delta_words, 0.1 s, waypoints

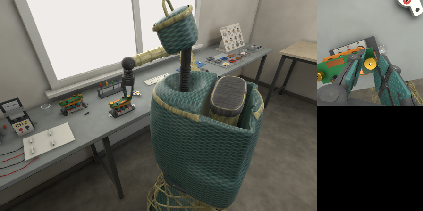R -236 676 1106, -12 99 -2, 99 12 8, 29. Base. Camera 1637, -2 58 82, 100 3 0

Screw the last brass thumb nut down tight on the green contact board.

R right 0 tipaway 3 ccw 26 B500500500
